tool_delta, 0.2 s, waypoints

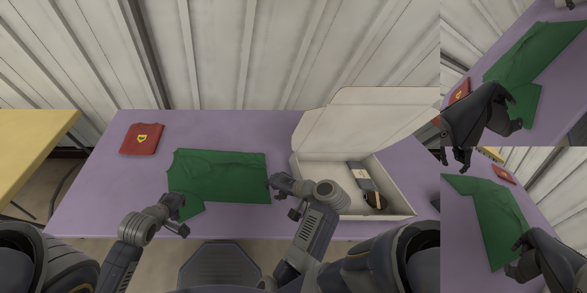R 207 614 244, -3 100 5, -63 -6 78, 19, tips 15 23 124, 15 70 125, 6 44 74, -10 40 66, -22 39 59. L -154 636 179, 0 100 -3, -25 -2 -97, 19, tips 15 -23 124, 15 -70 126, 6 -44 74, -10 -40 66, -21 -39 60. Base. Camera 691, 0 79 61, 100 0 0

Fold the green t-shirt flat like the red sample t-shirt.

R508489531504501489499t500500500i500500500m500500500r500500499l500500500 L500516512506499505501t500500500i500500500m500500499r500500500l499500499 B500500500
